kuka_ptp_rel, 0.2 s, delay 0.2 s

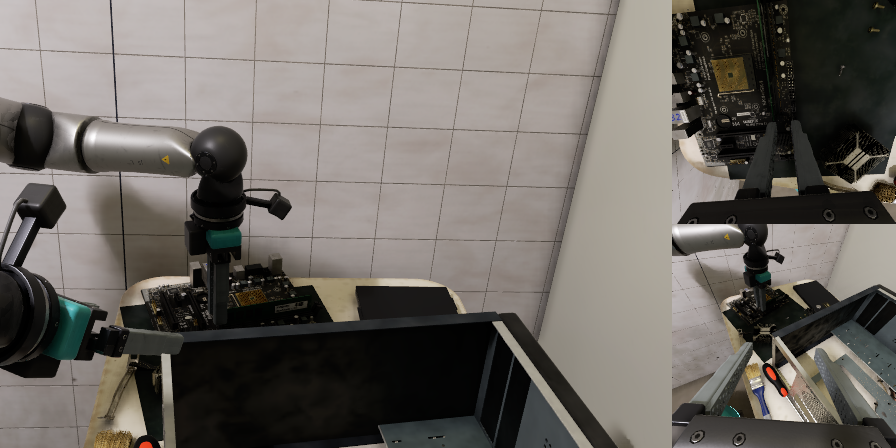R joints 25 41 -21 142 -115 75 4, 346 -22 234, 41 72 -57, 87 -50 -1, 80. L joints 41 49 -40 92 -120 98 44, 419 287 47, 0 0 -100, 29 -96 0, 18. Torso joints 168. Camera 437 -597 636, 13 88 -45, 99 -11 8

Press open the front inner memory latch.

R: PTP_REL {A1 0.08, A2 -0.06, A3 -0.06, A4 -0.10, A5 -0.01, A6 0.03, A7 -0.02}
L: PTP_REL {A1 -0.83, A2 0.32, A3 0.00, A4 1.04, A5 -0.04, A6 -0.30, A7 0.68}
